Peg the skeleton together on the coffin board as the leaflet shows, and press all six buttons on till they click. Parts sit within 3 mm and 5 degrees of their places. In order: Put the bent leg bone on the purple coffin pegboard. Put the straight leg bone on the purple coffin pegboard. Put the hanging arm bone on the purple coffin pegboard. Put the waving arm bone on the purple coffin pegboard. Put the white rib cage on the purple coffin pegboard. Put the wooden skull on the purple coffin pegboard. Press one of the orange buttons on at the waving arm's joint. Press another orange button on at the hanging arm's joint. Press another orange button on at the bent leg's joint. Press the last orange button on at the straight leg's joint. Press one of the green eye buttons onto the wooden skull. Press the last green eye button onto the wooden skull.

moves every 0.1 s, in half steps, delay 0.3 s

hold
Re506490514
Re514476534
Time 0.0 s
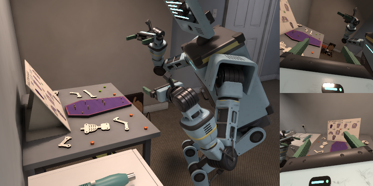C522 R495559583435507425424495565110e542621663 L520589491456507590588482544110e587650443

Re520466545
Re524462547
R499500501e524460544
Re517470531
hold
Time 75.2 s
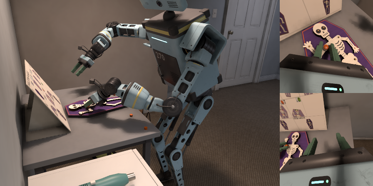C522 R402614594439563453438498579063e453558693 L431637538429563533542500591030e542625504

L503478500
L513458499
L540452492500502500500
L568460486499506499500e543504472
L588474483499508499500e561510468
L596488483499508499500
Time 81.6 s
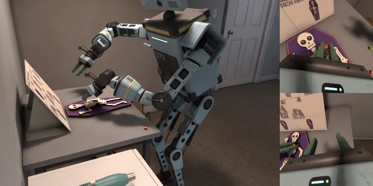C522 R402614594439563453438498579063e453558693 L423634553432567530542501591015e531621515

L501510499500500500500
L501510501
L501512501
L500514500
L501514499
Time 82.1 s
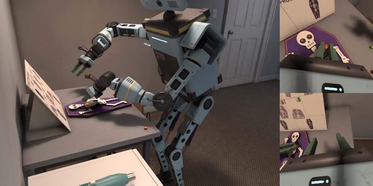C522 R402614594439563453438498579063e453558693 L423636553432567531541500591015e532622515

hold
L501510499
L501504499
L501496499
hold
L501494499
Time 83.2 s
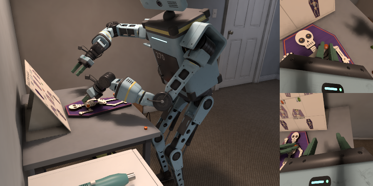C522 R402614594439563453438498579063e453558693 L424638553433567531541500591015e532622515

hold
hold
L501492499
L504468496
L517450489
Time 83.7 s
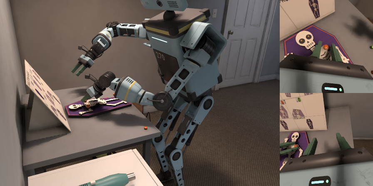C522 R402614595439563453438498579063e453558693 L423637553433567531541500591030e532622515

L540446475
L561454459
L575472448e557518458
L582490447
L585498444
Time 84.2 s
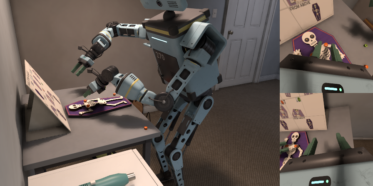C522 R402614595439563453438498579063e453558693 L430627549433567531541500591030e533621511

L585500444
L586502442
L585502444501500501500
L585502444
L586500442
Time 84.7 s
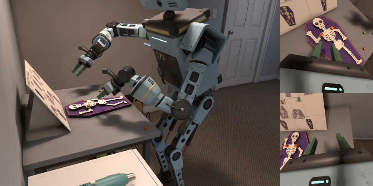C522 R402614595439563453438498579063e453558693 L452624535433567531541500591030e551625498

L586500442
L585500444e602476466
L585500444e603470471
L585502444e608460472
L585504444e612450476
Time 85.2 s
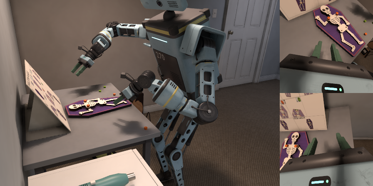C522 R402614594439563453438498579063e453558693 L475624519432567531541500591030e577623486

L584508445e610444489
L582518447500502500500e606446502
L574526452
L562532458
L548532466
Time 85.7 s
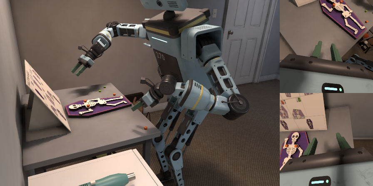C522 R402614594439563453438498579063e453558693 L498626504432567531541500591030e607612480

L535530476
L524522485
L511512492
hold
hold
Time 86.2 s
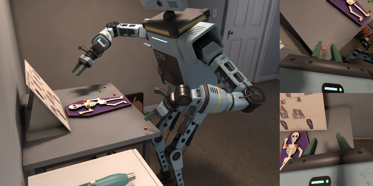C522 R402614595439563453438498579063e453558693 L512633495432566531542500591030e625604485

hold
L493512504
L486524508
L484530507499500499500
L487530507
L490530504
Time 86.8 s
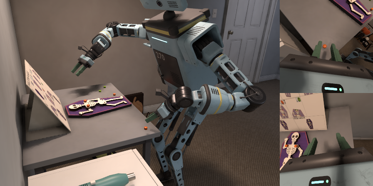C522 R402614595439563453438498579063e453558693 L512635494432567531542500591030e626604486

L494532503
L497530503
L499524501
L500514500
L500504500
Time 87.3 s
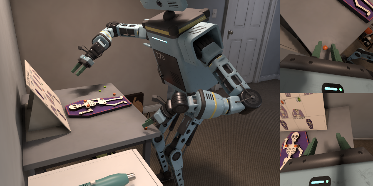C522 R402614595439563453438498579063e453558693 L509644496433567531542500591030e623608487

hold
hold
L500500500499500499470
hold
hold
hold
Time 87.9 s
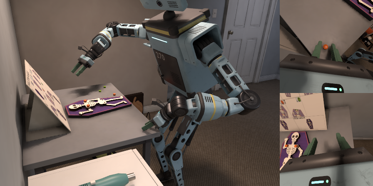C522 R402614594439563453438498579063e453558693 L509647496433567531542500591030e622609488

hold
hold
L500488500
L500468500
L493446504
L483428514500502500500
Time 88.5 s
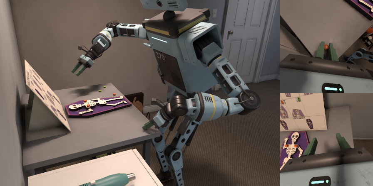C522 R402614595439563453438498579063e453558693 L509647496433568531542500591015e622609488

L467426530500504500500
L449440548501504501500
L435462562501506501500
L428482569500506500500
L425494572500506500500e395556514
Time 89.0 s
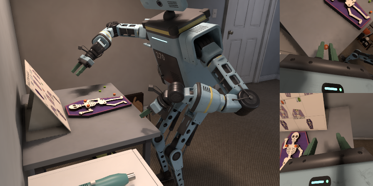C522 R402614595439563453438498579063e453558693 L504631501434568532543501590015e618607482

L425500572500506500500e394556527
L426502573500508500500e395548531
L426500573500508500500
L425500572500506500500
L425500572500506500500
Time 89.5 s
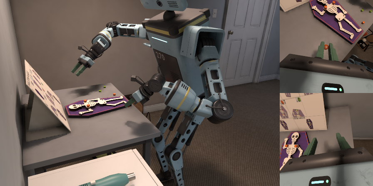C522 R402614594439563453438498579063e453558693 L484627519436568535549501587015e592619482

L428504572500506500500
L429510570500506500500
L435518565500506500500
L443524554
L456526541
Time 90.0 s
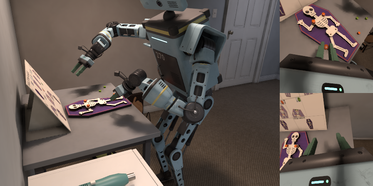C522 R402614594439563453438498579063e453558693 L464628539438568539554500584015e565626493

L469526531501502501500
L482518518
L493508507
hold
hold
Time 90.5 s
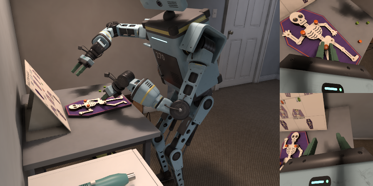C522 R402614595439563453438498579063e453558693 L452634551439568542557500582015e552628502

L503506500
L504512499499500501500
L504512499
L501510499
L500510500
L500512500
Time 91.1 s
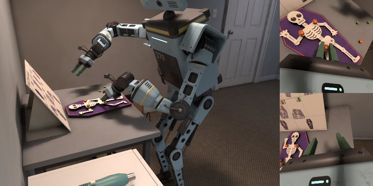C522 R402614595439563453438498579063e453558693 L452636552439568541557501582015e552628503

L500516500
L501514499
L501512499
L501512499500500497500
L501504499
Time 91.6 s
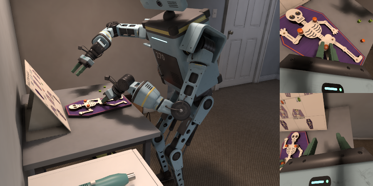C522 R402614595439563453438498579063e453558693 L452638552438567542557501582015e553629503

L501498499
L501496499
hold
hold
hold
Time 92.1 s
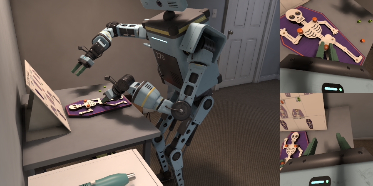C522 R402614595439563453438498579063e453558693 L452638552439567542557501582015e553629503

L501496499500500500515
hold
hold
hold
L499498501
L500478506e491500508
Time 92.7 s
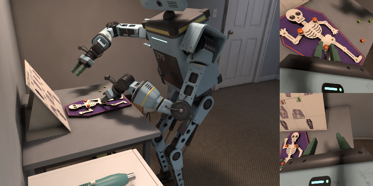C522 R402614594439563453438498579063e453558693 L452637552439567542557501582030e553629503

L503458517500502500500
L510456547500508500500
L518466575500516500500
L524478595500522500500
L528492602499526499500
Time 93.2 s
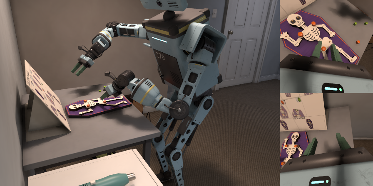C522 R402614594439563453438498579063e453558693 L452632554439567542558501582030e551629504

L528504602499528499500
L527512598499526499500
L524518586500522500500
L518524572500516500500
L514526554501510499500
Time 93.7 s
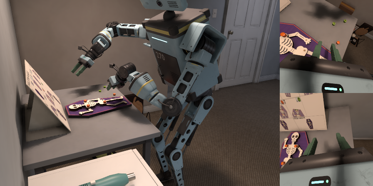C522 R402614595439563453438498579063e453558693 L459629580450568554574501567030e544628512

L511522537501506499500
L506514517500504500500
hold
L500500500
hold
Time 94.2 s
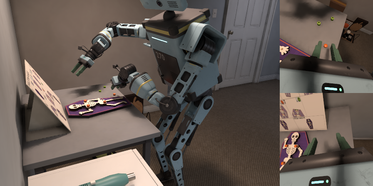C522 R402614595439563453438498579063e453558693 L463635595457568559581501558030e543630520

L499502501
L496512507
L493520513
L493526513
L494528511
L497530508
L497530506
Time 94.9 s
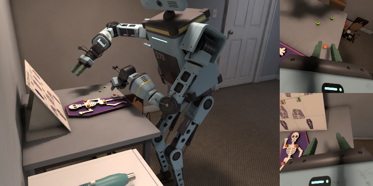C522 R402614594439563453438498579063e453558693 L463637597457568559582501558030e542630521

L499528501
L500522500e513506507
L500512500e510506507
Le503502503
hold
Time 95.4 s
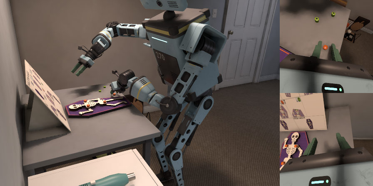C522 R402614595439563453438498579063e453558693 L461645599457568559582501558030e544631522

hold
L500500500500500500470
hold
hold
hold
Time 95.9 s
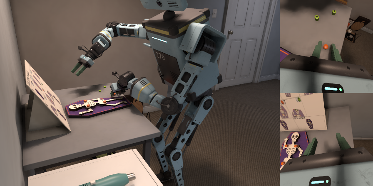C522 R402614594439563453438498579063e453558693 L461646599457568559582501558030e545632523

L500488500
L499468499
L494444489500494500500
L489428475500488500500
L480432449500482500500
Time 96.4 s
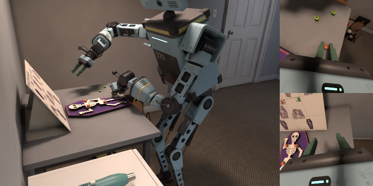C522 R402614594439563453438498579063e453558693 L461644599457568559582501558015e545632523

L471450422500476500500
L466476404500474500500
L464494398500474500500
L466508404500476500500
L472516415500480500500e520502477
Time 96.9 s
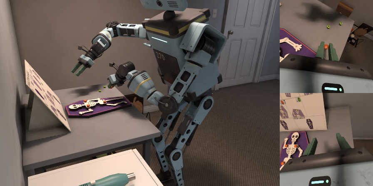C522 R402614595439563453438498579063e453558693 L456629586448568552572501570015e541629519

L478520432500484500500e518504485
L485524450500490500500
L490520470
L496508487
L497502497499498501500
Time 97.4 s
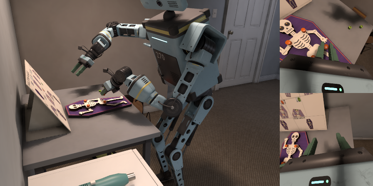C522 R402614595439563453438498579063e453558693 L448632563440568542558500582015e545629511

hold
L501500501500500500500
hold
L500502500
L500506500501502499500
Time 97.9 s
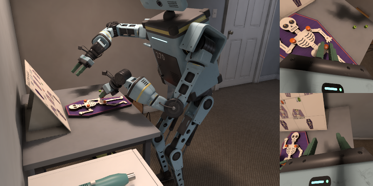C522 R402614595439563453438498579063e453558693 L447634561439568541556501583015e546629510

L501512501
L501512499
L501512499
L500512500
L501512501
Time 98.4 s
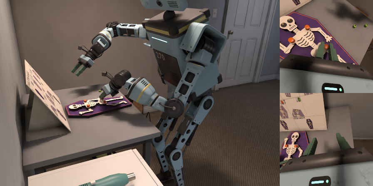C522 R402614595439563453438498579063e453558693 L448636561440568542557500582015e546629510

L501514501
L500512500
hold
hold
L501504499
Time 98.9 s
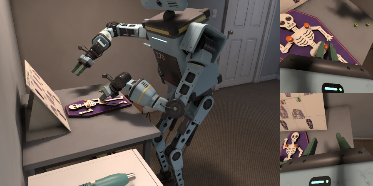C522 R402614595439563453438498579063e453558693 L448638561439567542557500582015e548629510

L501498499
L501496499
hold
hold
hold
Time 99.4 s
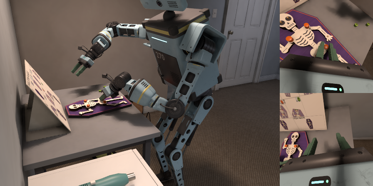C522 R402614595439563453438498579063e453558693 L448638561440568542557500582015e548629510

R497498523500500500468 L500496500500500500515
R493496547499502501500 L500492500
R488494571499508501500 L500476506
R486494585499516499500e539492554 L499462516
R483492593499522499500 L491456540500504500500
R481492598500526500500 L486464562501506501500
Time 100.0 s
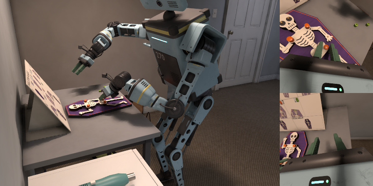C522 R401614599438563453439498579040e456558697 L448637560440568542557500582030e547629510

R483496599500528500500 L483478582501508501500
R483498596500526500500 L481488592501510501500
R484502586500522500500 L483496596501510501500
R487508572500516500500 L481502595503512503500
R490512555500510500500 L481510592501512504500e477494559
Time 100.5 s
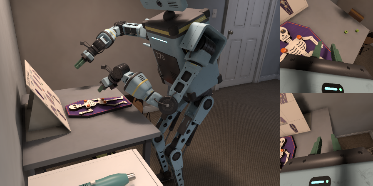C522 R397612624430563466456499590031e467558711 L445628573441567545560500580030e538627516

R494512540500506500500 L484514586501510504500e480492554
R499508521 L488520576501508501500e477486528
L489524559501504501500e476484513
L491524542501502501500e482486504
L493520530501502501500e486486497
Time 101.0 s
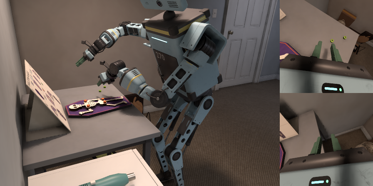C522 R393614642426563475468500595031e476559718 L440629598445565552568500573030e530624531

L496512516e490490496
hold
hold
hold
L494512508
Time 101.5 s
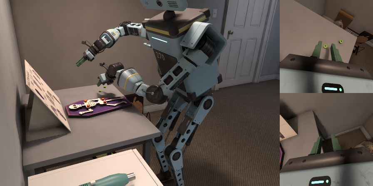C522 R393614642426563476468500595031e476559718 L438634609445564554570500571030e526620532

L487528516
L487536516e491494506
L491536508e489490494
L494534503e494494494
L499530501
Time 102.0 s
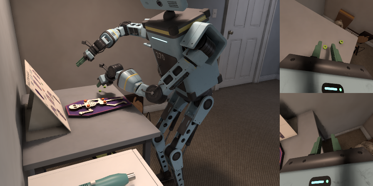C522 R393614642426563476468499595031e476559718 L437637611446564554570500571030e525620534

L501520501
L500506500
hold
hold
L500500500499500499470
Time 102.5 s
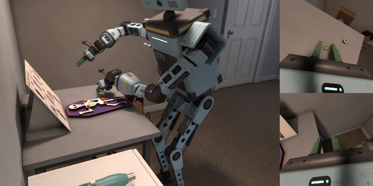C522 R393614642426563476468500595031e476559718 L436645613446564554570500571030e524619533

hold
hold
hold
hold
hold
L500490500
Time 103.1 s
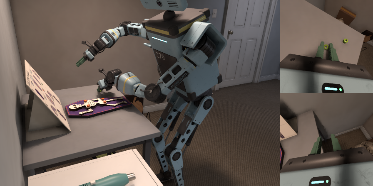C522 R393614642426563476468500595031e476559718 L436645613446565553570500571015e524619533

L500470500
L496446493
L492428480500496500500
L487428459500492500500
L482440433500490500500
L478462415500490500500
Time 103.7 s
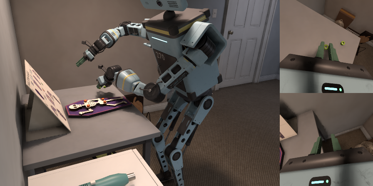C522 R393614642426563476468500595031e476559718 L435637612446565553570500571015e523618532

L472482404500488500500
L472496401500486500500
L473500400500486500500
L473500400500486500500
L472500398500484500500
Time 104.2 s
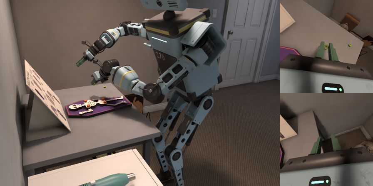C522 R393614642426563476468500595031e476559718 L430626591441565547562500578015e521614522

L472502398500484500500
L472502398499486501500
L473504400499488501500
L475510404500488500500
L476516411500490500500
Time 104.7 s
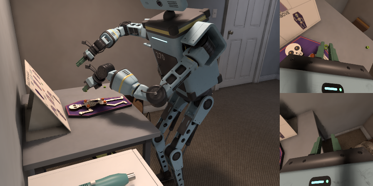C522 R393614642426563476468500595031e476559718 L422626564435565539551500586015e524613509

L480522424500492500500
L485524442500494500500
L489526458
L493518473500498500500
L497508489
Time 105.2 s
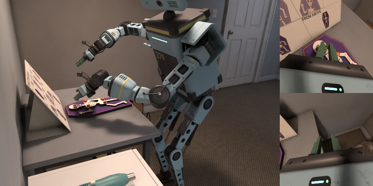C522 R393614642426563476468500595031e476559718 L416630540431565533543500590015e526610501

hold
hold
hold
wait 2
L500500503
hold
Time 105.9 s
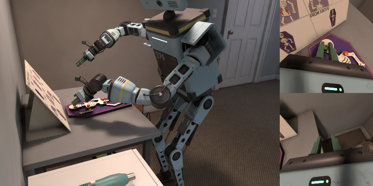C522 R393614642426563476468500595031e476559718 L414633536431565532542500591015e527610500

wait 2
L499508499
L499514499500500503500
L499516499
L499512499
L500512500
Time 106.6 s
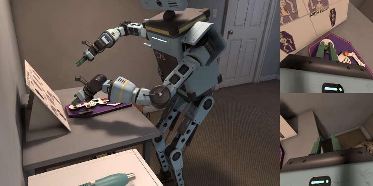C522 R393614642426563476468500595031e476559718 L414634536431565532542500591015e527610500

L501512501
L500514500
L500514500
hold
hold
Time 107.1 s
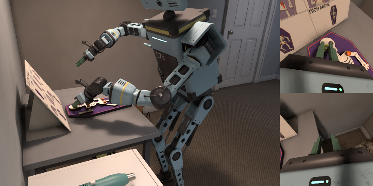C522 R393614642426563476468500595031e476559718 L414637536430564532542501591015e527611501

L500506500
L500500500
L500498500
hold
hold
